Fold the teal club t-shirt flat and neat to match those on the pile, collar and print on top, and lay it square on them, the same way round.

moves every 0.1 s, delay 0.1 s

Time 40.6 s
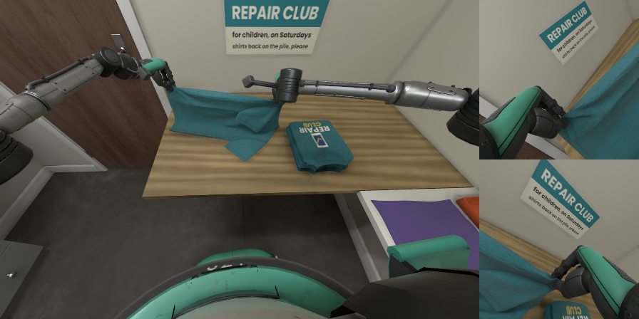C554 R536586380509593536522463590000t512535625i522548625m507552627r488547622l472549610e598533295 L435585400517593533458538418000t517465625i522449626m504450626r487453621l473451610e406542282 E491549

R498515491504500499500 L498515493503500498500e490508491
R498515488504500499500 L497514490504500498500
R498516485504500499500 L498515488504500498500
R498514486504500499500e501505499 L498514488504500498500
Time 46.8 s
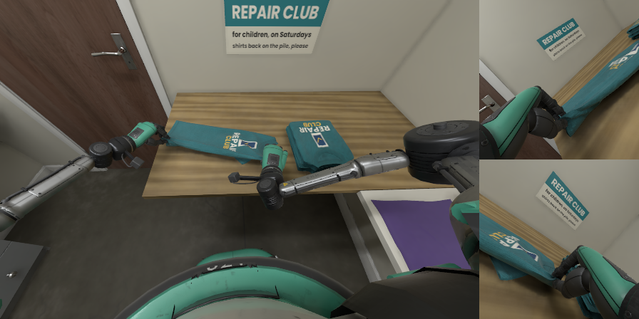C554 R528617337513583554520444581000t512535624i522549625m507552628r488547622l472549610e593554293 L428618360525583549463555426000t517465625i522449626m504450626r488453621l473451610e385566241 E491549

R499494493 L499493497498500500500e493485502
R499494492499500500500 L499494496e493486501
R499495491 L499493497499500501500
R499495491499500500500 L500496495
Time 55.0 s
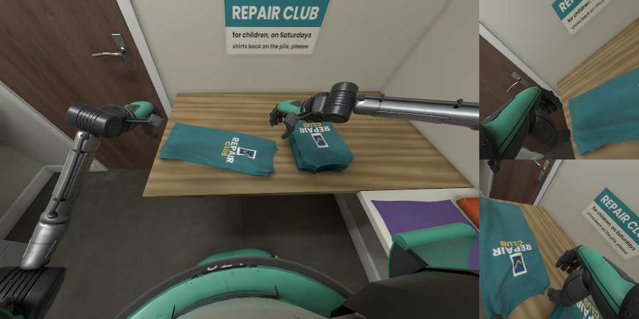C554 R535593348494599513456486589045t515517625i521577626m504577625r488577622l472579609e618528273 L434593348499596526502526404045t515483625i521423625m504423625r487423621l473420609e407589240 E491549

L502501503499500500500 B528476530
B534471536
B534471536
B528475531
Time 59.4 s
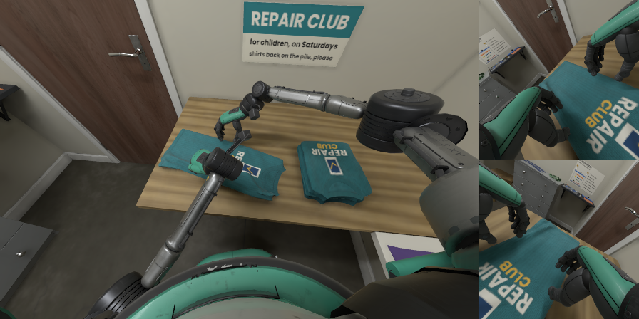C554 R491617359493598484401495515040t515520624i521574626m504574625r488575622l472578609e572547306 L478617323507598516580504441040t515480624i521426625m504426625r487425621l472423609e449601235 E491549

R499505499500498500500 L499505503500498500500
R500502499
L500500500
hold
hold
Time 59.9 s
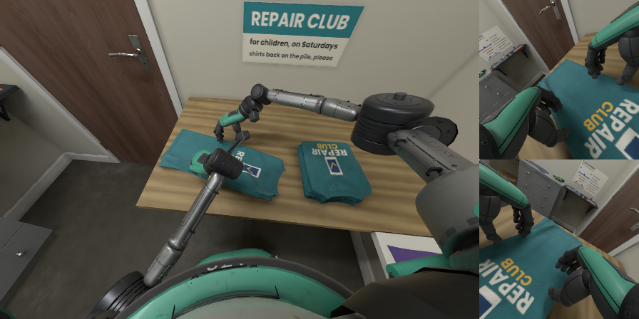C554 R491619358493598484401495513040t515520624i521574626m504574625r488575622l472578609e570549306 L478619325506598517582504443040t515480624i521426625m504426625r487425621l472423609e449601235 E491549

hold
hold
R500499501
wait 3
R500502500 L500502500
R500505499 L500505500
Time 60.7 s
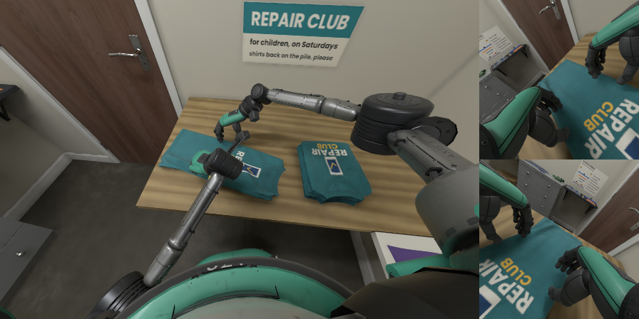C554 R491619359493598484401495513040t515520624i521574626m504574625r488575622l472578609e569549306 L478619325506598517582504443040t515480624i521426625m504426625r487425621l472423609e449601235 E491549

R500509499 L500509500
R499511499 L500511500
R499512499500500499500 L500512500500499500500
R500512499 L500512500
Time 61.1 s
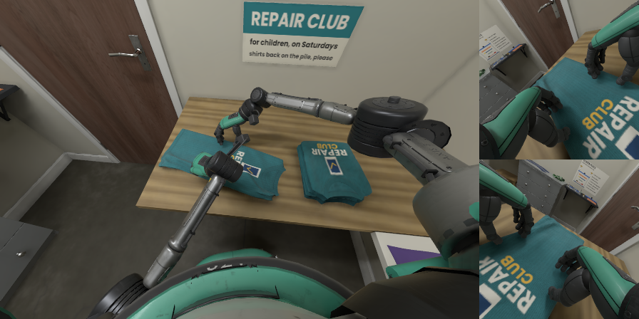C554 R490623358493598483401495513040t515520624i521574626m504574625r488575622l472578609e569550305 L478623325506598516582504443040t515480624i521426625m504426625r487425621l472423609e449602234 E491549

R500512499 L501511501
R500511499 L501510501
R500508499 L501508500
R500505499 L500506500
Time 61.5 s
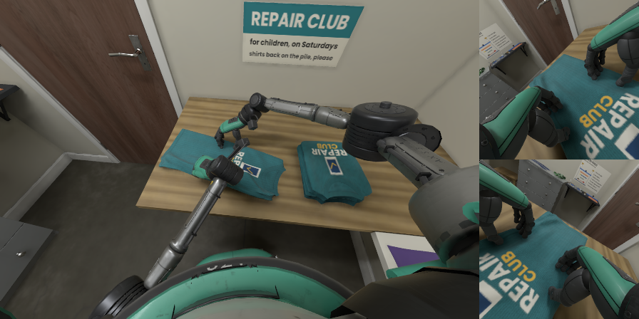C554 R490627358494598483401496513040t515520624i521574626m504574625r488575622l472578609e567553305 L478627325506598517582504444040t515480624i521426625m504426625r487425621l472423609e449602233 E491549

R500505499
hold
R500504499499500500500t500499501 L500503500t500501501
Lr501500501
hold
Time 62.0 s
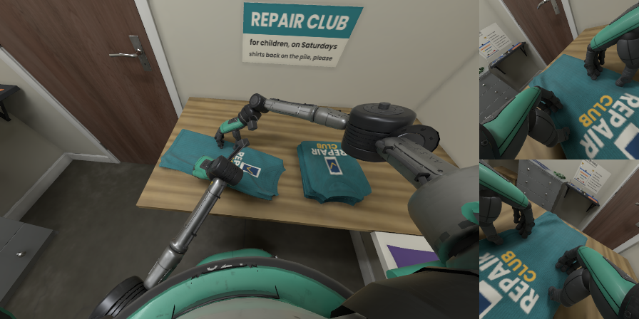C554 R490627358494598484401496513040t515520624i521574626m504574625r488574622l472578609e566553305 L478627325507598517582504444039t515480624i521426625m504425625r487425621l472423609e449602233 E491549

R500503499m500501501 Lt500502500
Rt500499500
Lr499500500
Lm499501500
Lt500502501r499500499
hold
Lt499503501
hold
Rt500502500i500497500m500498500r500497500l500497500 Lt500498500i500503500m500503500r501502500l500503500
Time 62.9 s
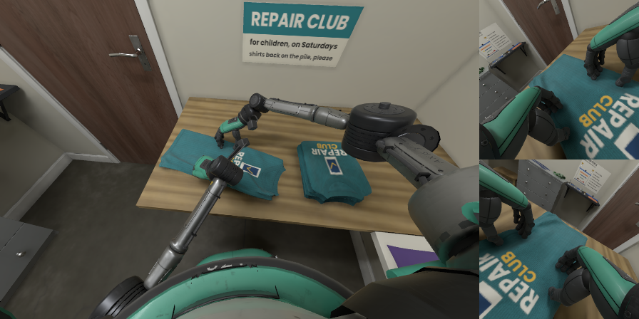C554 R490627358494598483401496513040t515519624i521574626m504574625r488574622l472578609e566553305 L478627325507598517582504444039t515480625i521426625m503426625r487425621l472423609e449602233 E491549

Rt500505500i500494500m500495500r500495500l500495500 L500503500t500495500i500505500m501505500r501504500l500505500
Rr500495500l500495500 Li500505500l500505500
Rt500505500i500494500m500495500r500495500l500495500 Lt500494500i500505500m500505500r500504501l500505500
Rt500505500i500494500m500495500r500495500l500495500 Lt500494499i500505500m500505500r500504501l500505500
Rt500505500i500494500m500495500r500495500l500495500 Lt500494499i500505500m500505500r500504500l500505500
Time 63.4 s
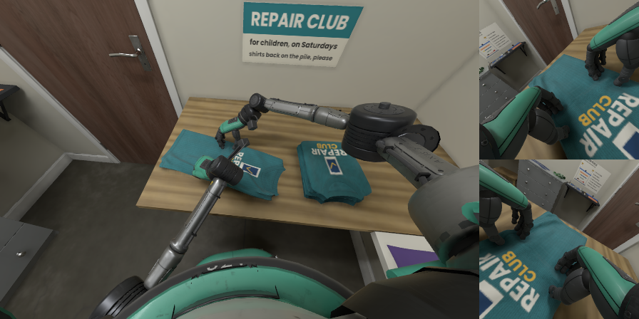C554 R490627358494598483401496513031t515522625i521568626m504569625r488569622l472572609e566553305 L478627325507598517582504443031t515477625i521431625m504431625r488429621l472429609e449602233 E491549

Rt500505500i500494500m500495500r500495500l501495500 Lt500494500i500505500m500505500r500506500l500505500
R501504500t500506500i500494500m500495500r500495500l501495500 Li500505500m500505500r500506500l500505500
Rt500506500i500494500r500495500l500495500 Lt499496500i500505500m500505500r500505500l500505500
Rt499506499i500494499m500496500r500494500l500495500 L499504500t499494500i500506500m500505500r500506500l500505500
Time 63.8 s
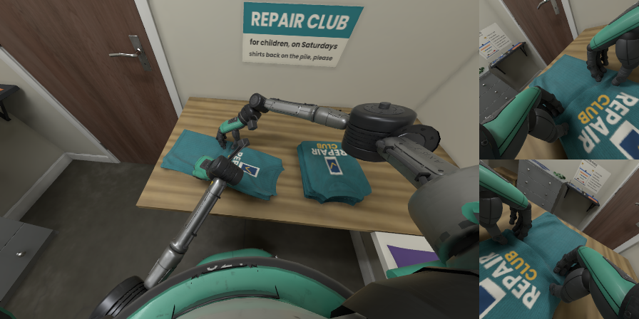C554 R490627358494598483401496513020t516527625i521560626m504563625r488563622l473565609e566553305 L478627325507598517582504444020t516472625i521437626m504437625r488435622l472436609e449602233 E491549

R500503500t499506499i500493499m500496500r500494500l500495500 Lt499494500i500506500m500505500r500506500l500505500
Rt499506500i500494500m500496501r500494500l500495500 L499503500t499493500i500506500m500505500r500506500l500505500
R500504500m500496500r500494500l500495500 Lt499492499i500507500m500505500r500506499l500505500
Rt500506500i500494499m500495500r500494499l500495500 Lt499491499i500507499m500505500r500506499l501505500
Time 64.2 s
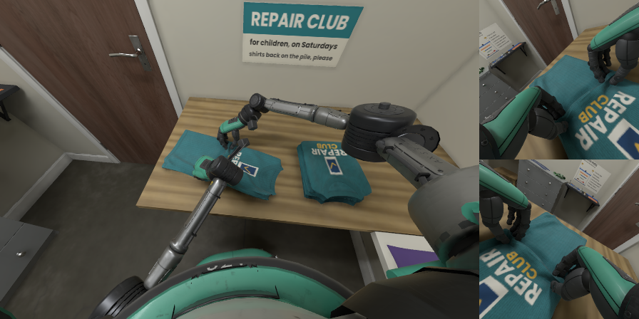C554 R490627358494598483401496513010t515532625i521554626m504559625r488556622l472559609e566553305 L478627325507598517582504444010t516468625i521443626m504442625r488442622l472442609e449602233 E491549

R501504500t500504499i500494498m500495500r500494499l500495500 L500504500t500491499i500508498m500506500r500506500l501505500
Rm500495500r500494499l500495500 Lt500497499i500507498m500506500r500505500l500505500
Rm500494500l500495500 L500504500i500503499m500504499r500505500l500505500
R501504500m500494500 Lt501482495i499509497m500504498r500505499l500503500
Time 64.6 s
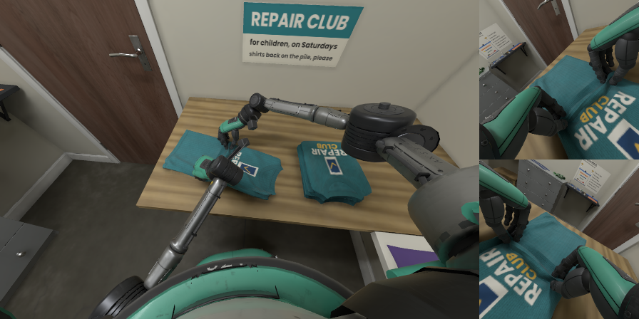C554 R490627358494598483401496513006t516531625i522550626m504555626r487550622l472553609e566553305 L478627325506598517582505444004t515466626i522447626m504446627r487448622l472448609e449602233 E491549

Rt500511498i499497499m500498499 Lt502470489i498513494m500506496
Rt501522493i499491497m500496497 L501503499t503462483i497517492m501508495
Rt502532487i498485493m500493495
Rt503534485i498482492m501491496 L500503500
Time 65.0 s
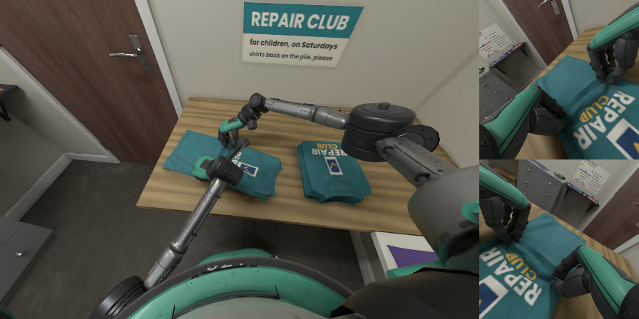C554 R490627358494598483401496513004t516533625i521551626m504553625r487547621l472549609e566553305 L478627325506598517582505444001t516463625i522447626m504447626r487452622l472451609e449602233 E491549

R501503500m501492496 Lt502466484
hold
Rm500492496 L500504500
R501504500t503533485m500491496
Ri499481491 L500503500
hold
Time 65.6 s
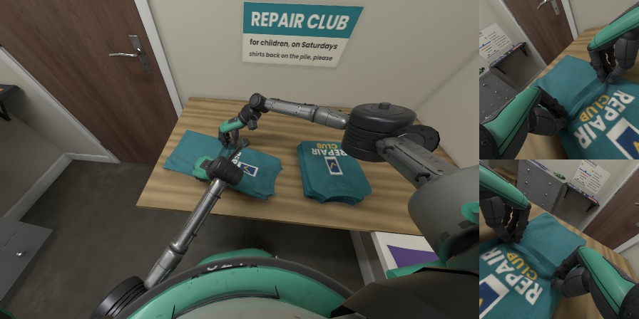C554 R490627358494598483401496513002t515535625i520551626m504552625r487548622l472549609e566553305 L478627325506598517582505444001t517463625i525448626m505447625r487452622l472451609e449602233 E491549

hold
L500504501
Ri497481492
R501503500 L500503500
hold
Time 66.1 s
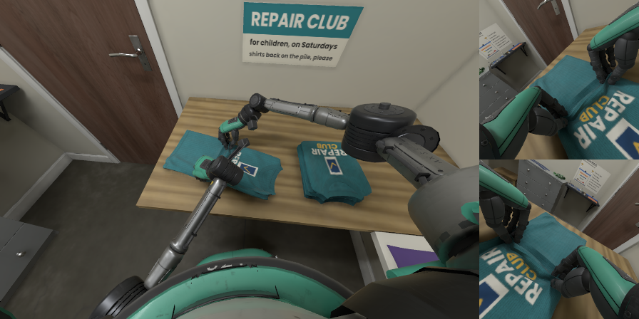C554 R490627358494598483401496513002t516535625i522551626m503552625r487548622l472549609e566553305 L478627325506598517582505444001t517463625i525448626m505447625r487452622l472451609e449602233 E491549

R501504501t503534485
hold
hold
L500504501
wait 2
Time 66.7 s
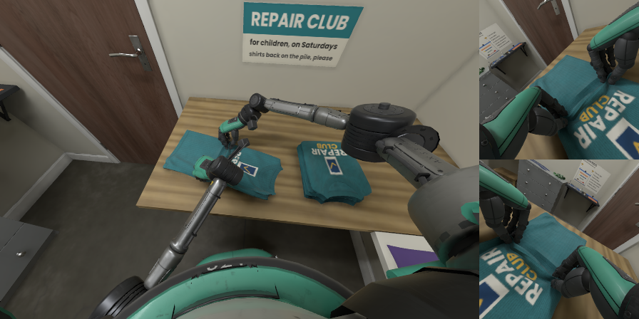C554 R490627358494598483401496513002t515534625i520550625m503552625r487548622l472549609e566553305 L478627325506598517582505444001t517463625i525448626m505447625r487452622l472451609e449602233 E491549

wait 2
R501503500 L500503500
R501500500 L500500500
R501496501 L500496500
R501491501 L500490500
R501486500 L500486500
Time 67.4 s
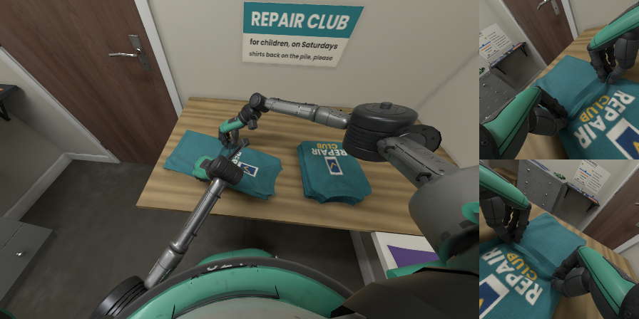C554 R490626358494598483401496513002t515534625i520550625m503552625r487548622l472549609e567553305 L478626325506598517582504444001t517463625i525448626m505447625r487452621l472451609e449602233 E491549

R500482499 L500482500r500501500
R500480500 L500481500e496498510
R500478500500499500500 L500479500e490497515
R500478500 L500478499e492497515
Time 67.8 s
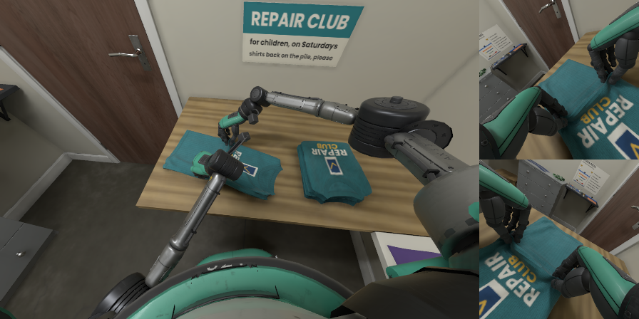C554 R490620358494598483401496513002t515534625i520550625m503552625r487548622l472549609e569550305 L478620325506598517582504444001t517463625i525448626m505447625r487453622l472451609e450601235 E491549

R500477500 L499477500
R500477500 L500477499
R500476500 L500477499
R500477500 L500477499e499496514
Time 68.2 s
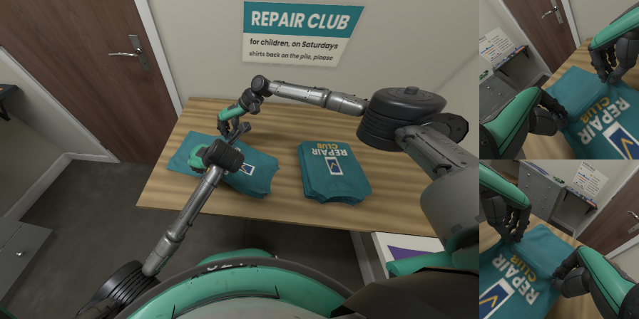C554 R490611358494598483401496512002t515534625i520550625m503552625r487548622l472549609e572545306 L478611325506598517582504444001t517463625i525448626m505447625r487453622l472451609e448600240 E491549

R500478500e504487501 L500478500e498495516
R500480500500499500500 L500480500
R500482500 L500483500499500500500
R500484499 L500484500e510498505
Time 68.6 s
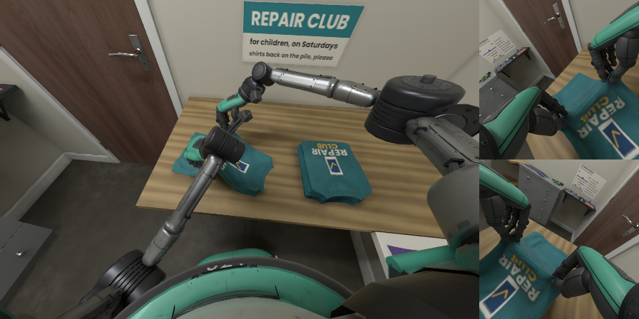C554 R491602358494598483401496512002t515534625i520550625m503552625r487548622l472549609e574541306 L478602325506598517582504444001t517463625i525448626m505447625r487453622l472451609e448599245 E491549

R500486500 L500486500e513499501
R500489500 L500489499e513499498
R500494500
R500497500 L500498500500499500500
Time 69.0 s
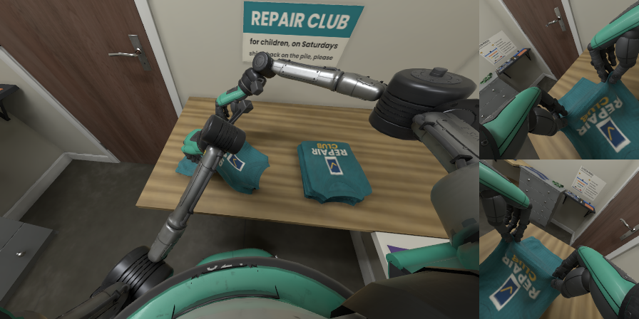C554 R490597358494598483401496512002t515534625i520550625m503552625r487548622l472549609e574539306 L478597325506599516582504444001t517463625i525448626m505447625r487453622l472451609e452598246 E491549

L500500500
hold
hold
hold
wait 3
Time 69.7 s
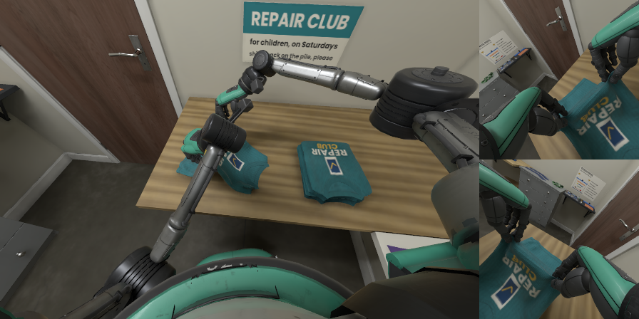C554 R490596358494598483401496512002t515534625i520550625m503552625r487548622l472549609e574538306 L478596325506599516583504444001t517463625i525448626m505447625r487453622l472451609e453598246 E491549

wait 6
R500496500500501501500 L499496500501501500500
R500493500500502501500 L499493501502502501500
R500490501501503502500 L498490502502503501500
R500488501501504502500 L497489502501504502500
R501486501500505502500 L496487503501504502500
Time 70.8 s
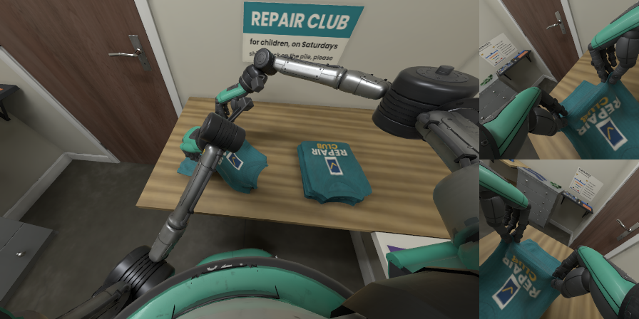C554 R490594358492598484401495514002t515534625i520550625m503552625r487548622l472549609e576538306 L477594325506598518582506442001t517463625i525448626m505447625r487453622l472451609e452598247 E491549

R501485501500505502500 L495485504501504502500
R501484501500506502500 L494484505501505502500
R502483502501507502500 L494483504502506502500
R503481502501508503500e513489496 L494481505502507502500
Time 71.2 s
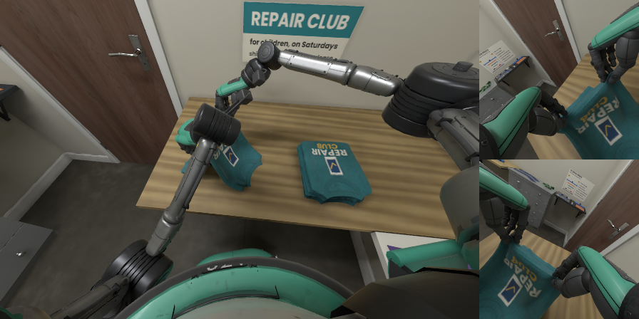C554 R490589359488598485403492521002t515535625i520550625m503552626r487548622l472549609e579536305 L475589327504598519578508438001t517463625i525448626m505447625r487453622l472451609e451597250 E491549

R503481500501508503500 L494480505502507502500
R504480500500509503500 L494479505502508502500t502466484
R504480499500509502500 L495479505502509502500e491495511
R505479499501510502500 L495479505502509502500e490494512
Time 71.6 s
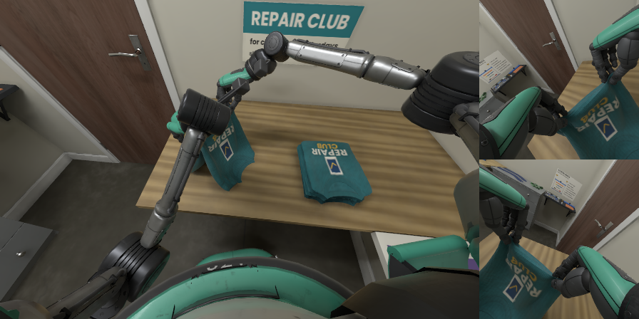C554 R491581359483598488406488532002t515535625i520550626m503552626r487548622l472549609e584532303 L473581329504598521571512431000t517463625i525448626m505447625r487453622l472451609e449595253 E491549

R506479498501510502500 L495479505502509502500e490493512
R507479497501510503500 L496480505502510501500e489493512
R508480496501510503500 L498480504502510501500e491493512
R509482495501511502500 L499480503502510501500e494494510
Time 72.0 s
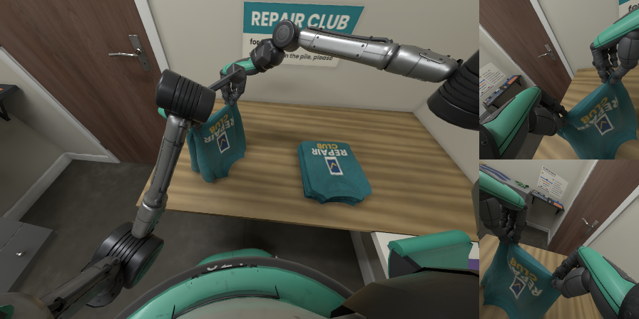C554 R494573359478597491412484544002t514535625i520550626m503553626r487548622l472549609e590527300 L471573331504597523561516422000t517463625i525448626m505447625r487453622l472451609e445592258 E491549

R509481494501511501500 L499481503502510501500
R510482493500511501500 L500483503501510501500
R510483492500510501500 L501484502501510501500
R511485491501510501500 L502484501501510501500
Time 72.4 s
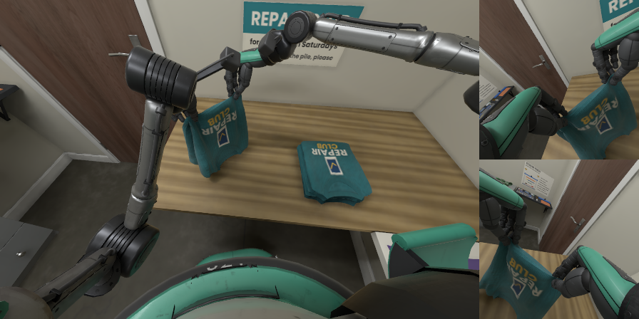C554 R497565357475597496420482557002t514535625i520550626m503553626r487548622l472549609e596522296 L471566333506597524549518415000t518463625i525448626m505447625r487453622l472451609e443590262 E491549

R511487491501510501500 L503486501502510501500
R511488491500510501500 L503487501501510500500e495495506
R510489491500509500500 L503489500501509500500e492494507
R510490491500509500500 L504491500501509500500e490494507
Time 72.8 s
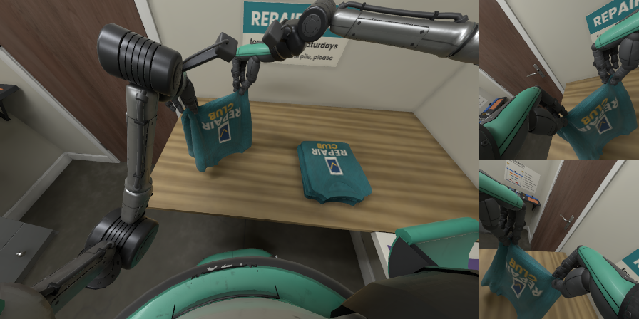C554 R501560354473596501429480568002t513535625i520550625m503553626r487548622l472549609e602519291 L472560334509596525537520409000t518463625i525448626m505447625r487453622l472451609e442588265 E491549

R509492491500508500500e510493489 L504492500501508500500e491495506
R509493492500507500500 L504493500500507500500e491494506
R508495492500507500500 L504494500500507500500e492494505
R507496493500506500500 L503496500500506500500e491495504
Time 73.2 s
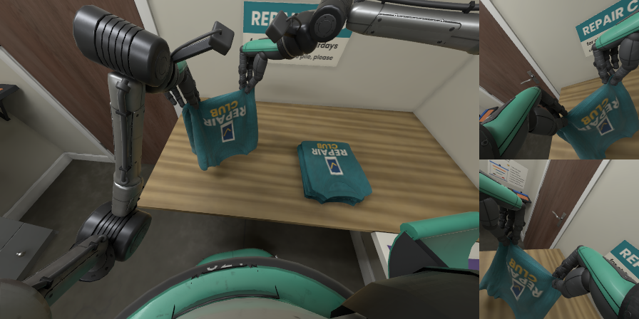C554 R505557350473596504437480575002t513535625i520550625m503553626r487548622l472549609e606516287 L474556334512596525527521406000t518463625i525448626m505447625r487453622l472451609e439586267 E491549

R506497494500505500500 L502497500500505500500e491496503
R505498495500504500500 L502498500500504500500e491496503
R504499496500504500500 L502499500500504500500e492496502
R503499497 Le494498502
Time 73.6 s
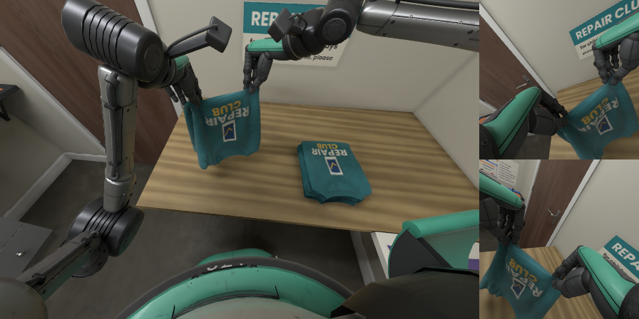C554 R508556348474596506443479580002t513535625i520550625m503553626r487548622l472549609e609516284 L475555334513596524520521404000t518463625i525448626m505447625r487453622l472451609e435584269 E491549

R501499499 L501499500
hold
hold
hold
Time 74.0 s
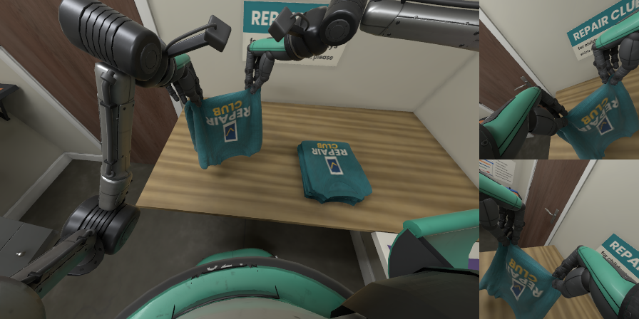C554 R508555348474596507445479581002t513535625i520550625m503553626r487548622l472549609e609516283 L476555334514596523518521404000t518463625i525448626m505447625r487453622l472451609e434583269 E491549

hold
hold
L499499499
hold
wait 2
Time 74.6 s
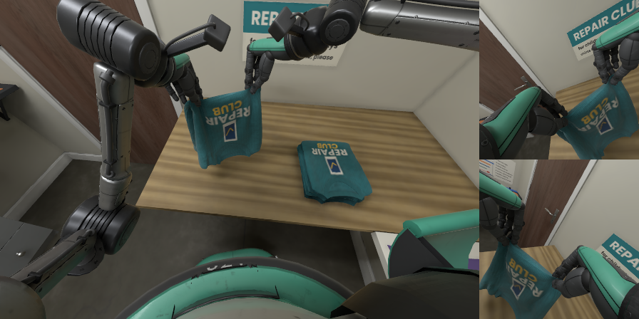C554 R508555348474596507445479581002t513535625i520550625m503553626r487548622l472549609e609516283 L475555334514596523518521404000t518463625i525448626m505447625r487453622l472451609e434583269 E491549

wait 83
B499498494
B496494482
B492489466
B488484452
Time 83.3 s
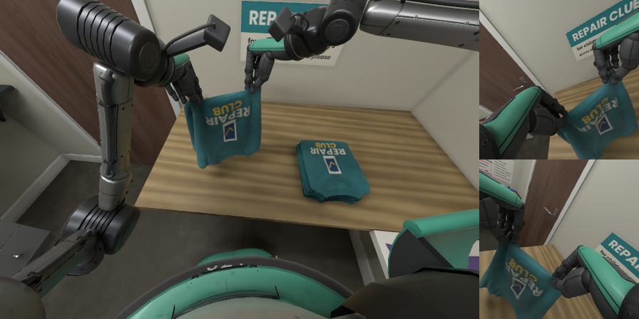C554 R508555347474596507445480581002t513535625i520550625m503553626r487548622l472549609e610516283 L475555334514596523518521404000t518463625i525448626m505447625r487453622l472451609e435583269 E491549

B485480439
B482478429
B481476423
B480475421
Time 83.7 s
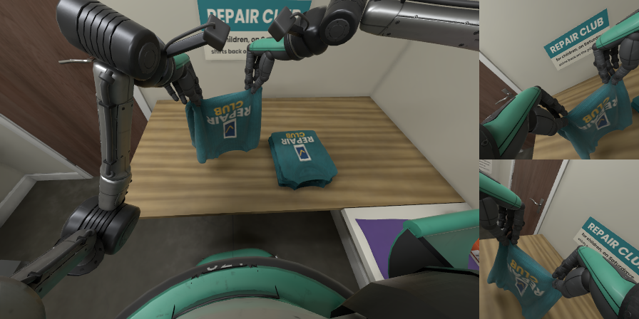C554 R508555348474596507445479581002t512535625i520550625m503553626r487548622l472549609e609516283 L475555334514596523518521404000t518463625i525448626m505447625r487453622l472451609e434583269 E491549

B481476422
B482478426
B484480434
B487482446
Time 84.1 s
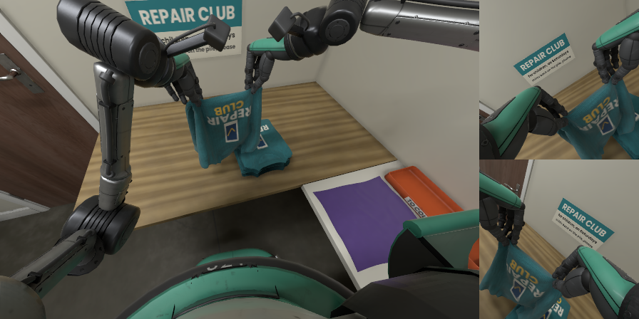C554 R508555348473596507445479581002t512535625i520550625m503553626r487548622l472549609e608516283 L475555334514596523518521404000t519463625i525448626m505447625r487453622l472451609e433583269 E491549

B490487459
B494492475
hold
hold
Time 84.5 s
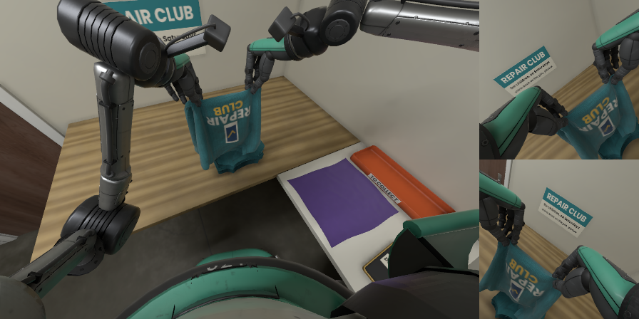C554 R508555348473596507445479581002t512535625i520550625m503554626r487548622l472549609e608516283 L475555334514596524518521404000t519463625i525448626m505447625r487453622l472451609e433583269 E491549

hold
hold
hold
hold
